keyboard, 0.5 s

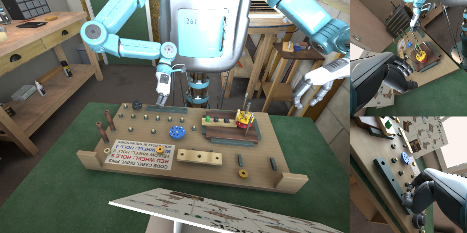R -79 460 585, -31 95 -9, 3 -9 -100, 0, tips 17 37 106, 19 54 107, 7 44 67. L 379 324 417, 1 100 0, 100 -1 7, 28, tips 15 -25 125, 24 -68 126, 6 -68 125. Base. Camera 1306, -2 66 75, 100 3 0

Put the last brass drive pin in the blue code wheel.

R> d41 r13 s70 index 0 1 1 middle 0 0 1 L> x1
